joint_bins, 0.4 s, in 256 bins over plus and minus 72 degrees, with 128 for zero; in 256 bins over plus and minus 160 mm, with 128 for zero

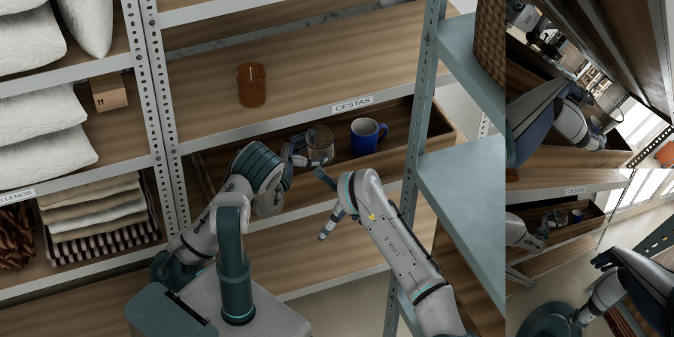R joints 154 47 79 115 102 97 -134, 337 -19 902, -28 32 -91, 96 7 -27, 93, tips 15 -10 122, 21 103 119, 4 105 123, -13 105 119, -28 102 98. L joints 135 -10 -16 118 -18 87 71, 640 286 712, 90 -42 -4, -43 -89 -17, 69, tips 14 -4 123, 21 -90 123, 4 -87 123, -13 -86 120, -28 -83 106. Torso joints 446. Camera -529 -665 2187, 48 50 -72, 68 -73 -5

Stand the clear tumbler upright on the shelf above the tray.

128 128 128 128 128 128 128 255 128 128 128 128 128 128 128 128 128 128 128 128 128 128 128 145 131 158 133 180 109 101 148 128 128 128 128 128 128 128 128 128 128 128 128 128 128 128 128
